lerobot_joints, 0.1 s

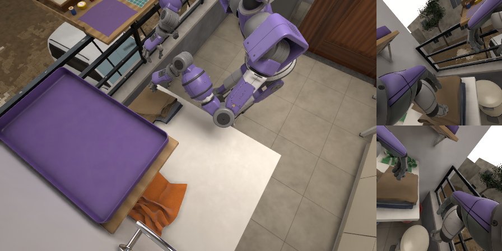R joints 124 53 -115 125 41 -57 82, 493 -133 928, 5 4 -100, 98 17 5, 42, tips 15 18 124, 21 75 125, 4 76 126, -13 76 122. L joints 60 24 -40 122 20 -97 39, 492 57 928, 5 -1 -100, -98 21 -5, 43, tips 15 -18 124, 21 -75 125, 4 -76 125, -12 -76 122. Torso joints 429. Base. Camera 488 647 1739, -9 -39 -92, -97 24 -1
{"right_j1.pos": 124.1, "right_j2.pos": 52.7, "right_j3.pos": -115.1, "right_j4.pos": 125.2, "right_j5.pos": 41.5, "right_j6.pos": -57.2, "right_j7.pos": 81.7, "right_grip.pos": 44, "right_thumb_x.pos": 14.7, "right_thumb_y.pos": 18.3, "right_thumb_z.pos": 124.4, "right_index_x.pos": 21.0, "right_index_y.pos": 75.4, "right_index_z.pos": 125.2, "right_middle_x.pos": 4.1, "right_middle_y.pos": 75.7, "right_middle_z.pos": 125.5, "right_ring_x.pos": -12.7, "right_ring_y.pos": 75.9, "right_ring_z.pos": 121.8, "left_j1.pos": 60.4, "left_j2.pos": 23.6, "left_j3.pos": -40.1, "left_j4.pos": 122.3, "left_j5.pos": 20.2, "left_j6.pos": -96.6, "left_j7.pos": 38.5, "left_grip.pos": 44, "left_thumb_x.pos": 14.9, "left_thumb_y.pos": -18.0, "left_thumb_z.pos": 124.2, "left_index_x.pos": 21.0, "left_index_y.pos": -75.4, "left_index_z.pos": 125.3, "left_middle_x.pos": 3.7, "left_middle_y.pos": -75.6, "left_middle_z.pos": 125.2, "left_ring_x.pos": -12.2, "left_ring_y.pos": -76.3, "left_ring_z.pos": 121.8, "t1.pos": 429.2, "forward.pos": 0.0, "left.pos": 0.0, "turn_left.pos": 0.0}

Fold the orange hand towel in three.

{"right_j1.pos": 124.1, "right_j2.pos": 52.5, "right_j3.pos": -115.1, "right_j4.pos": 125.1, "right_j5.pos": 41.5, "right_j6.pos": -57.4, "right_j7.pos": 81.8, "right_grip.pos": 44, "right_thumb_x.pos": 14.6, "right_thumb_y.pos": 18.0, "right_thumb_z.pos": 124.4, "right_index_x.pos": 20.9, "right_index_y.pos": 75.9, "right_index_z.pos": 125.3, "right_middle_x.pos": 4.2, "right_middle_y.pos": 75.9, "right_middle_z.pos": 125.4, "right_ring_x.pos": -13.0, "right_ring_y.pos": 75.8, "right_ring_z.pos": 121.6, "left_j1.pos": 60.4, "left_j2.pos": 23.8, "left_j3.pos": -40.0, "left_j4.pos": 122.3, "left_j5.pos": 20.3, "left_j6.pos": -96.5, "left_j7.pos": 38.4, "left_grip.pos": 44, "left_thumb_x.pos": 14.8, "left_thumb_y.pos": -17.6, "left_thumb_z.pos": 124.3, "left_index_x.pos": 21.0, "left_index_y.pos": -75.1, "left_index_z.pos": 125.1, "left_middle_x.pos": 3.6, "left_middle_y.pos": -75.8, "left_middle_z.pos": 125.0, "left_ring_x.pos": -13.1, "left_ring_y.pos": -75.7, "left_ring_z.pos": 122.5, "t1.pos": 429.3, "forward.pos": 0.0, "left.pos": 0.4, "turn_left.pos": 0.3}
